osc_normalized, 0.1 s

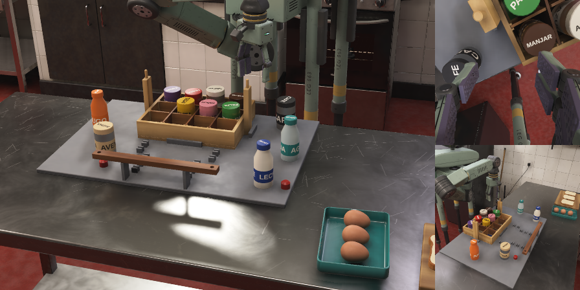R 426 115 1046, 0 0 -100, -21 -98 0, 65. Base. Camera 1924 971 1738, -74 -49 -47, -54 84 -3

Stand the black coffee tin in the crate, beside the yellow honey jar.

[-0.024, 0.108, -0.026, -0.005, 0.002, 0.105, -0.09, 0.000, 0.000, 0.000]
